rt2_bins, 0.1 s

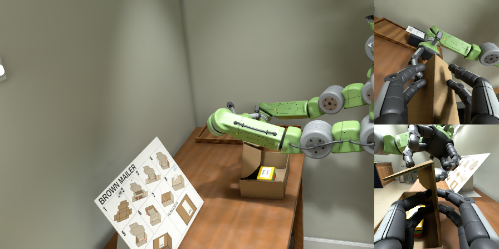R 551 -58 924, 5 100 -9, 100 -4 6, 3, tips 18 -14 144, 18 5 143, -18 8 144, -18 -11 144. L 534 -32 994, -20 -88 -44, -89 -3 46, 45, tips 19 31 146, 18 -30 147, -18 -30 147, -18 30 147. Base. Camera 189 1411 1638, 36 -85 -38, -93 -34 -12

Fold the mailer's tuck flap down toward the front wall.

0 128 128 128 128 128 128 255 128 128 128 128 128 128 128 128 128 128 128 128 128 128 128 128 128 128 164 128 128 128 128 128 128 128 128 128 128 128 128 128 128 128
